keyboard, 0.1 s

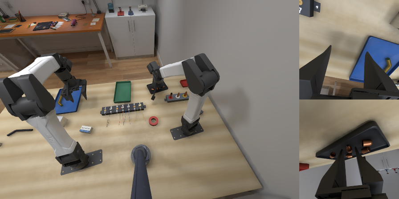R 61 615 553, 9 82 57, -99 1 15, 26. L -439 534 382, 1 100 -3, -97 0 -26, 75. Camera 635, 0 81 58, 100 0 0

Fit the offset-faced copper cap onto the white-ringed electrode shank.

R> f1 x2
